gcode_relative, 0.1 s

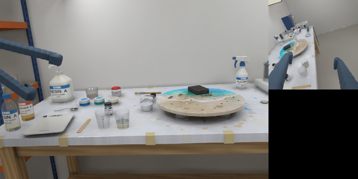R 415 -388 265, -51 -70 -49, -59 71 -39, 179. Camera -367 -152 382, 76 -60 -24, -63 -77 -7

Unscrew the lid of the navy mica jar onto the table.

G91 G1 X2.9 Y-7.0 Z-1.5 A-1.6 B-5.5 C-2.8 S167.7
